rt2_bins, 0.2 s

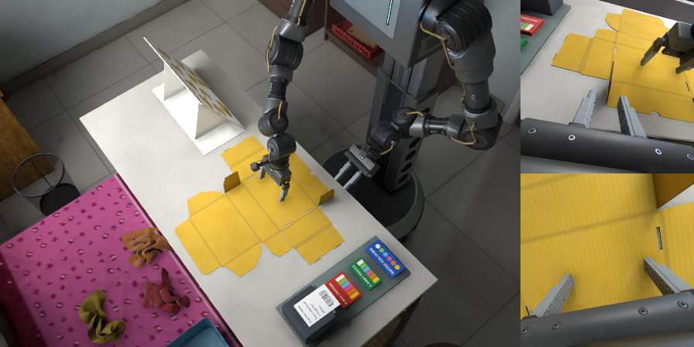R 514 22 17, 25 1 -97, 3 -100 0, 110. L 329 182 82, 81 1 -59, 1 -100 0, 34. Base. Camera 962 822 1522, -25 -48 -84, -83 55 -7

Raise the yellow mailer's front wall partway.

0 128 128 128 128 128 128 0 138 125 121 128 128 128 183 128 128 128
